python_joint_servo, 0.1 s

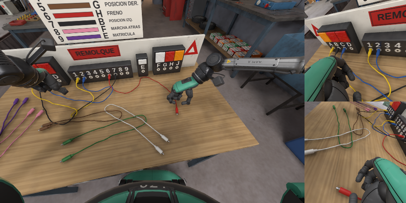R joints 107 50 -120 98 -43 52 124, 428 -121 41, -26 3 -97, 10 100 0, 13, tips 17 27 106, 17 67 107, 6 44 74, -9 40 66, -21 39 59. L joints 129 94 -122 136 -129 81 -80, 434 354 138, 19 -16 -97, -64 -77 0, 13, tips 17 -27 106, 17 -67 108, 6 -44 74, -10 -40 66, -22 -39 59. Torso joints 256. Base. Head 0 46. Camera 128 0 451, 61 0 -79, 0 -100 0
right.servo_j([1.873, 0.873, -2.100, 1.715, -0.746, 0.914, 2.157])
right.gripper.move(0.013)
right.move_thumb(0.017, 0.027, 0.106)
right.move_index(0.017, 0.067, 0.107)
right.move_middle(0.006, 0.044, 0.074)
right.move_ring(-0.009, 0.040, 0.066)
right.move_little(-0.021, 0.039, 0.059)
left.servo_j([2.254, 1.634, -2.135, 2.365, -2.253, 1.422, -1.395])
left.gripper.move(0.013)
left.move_thumb(0.017, -0.027, 0.106)
left.move_index(0.017, -0.067, 0.108)
left.move_middle(0.006, -0.044, 0.074)
left.move_ring(-0.010, -0.040, 0.066)
left.move_little(-0.022, -0.039, 0.059)
torso.move(0.256)
base.move(0.000, 0.000, 0.000)
head.move(0.000, 0.799)

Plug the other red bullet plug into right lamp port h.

right.servo_j([1.856, 0.868, -2.100, 1.708, -0.748, 0.909, 2.139])
right.move_index(0.018, 0.067, 0.107)
right.move_ring(-0.010, 0.040, 0.066)
left.move_thumb(0.016, -0.028, 0.106)
left.move_index(0.017, -0.066, 0.108)
left.move_little(-0.021, -0.040, 0.059)
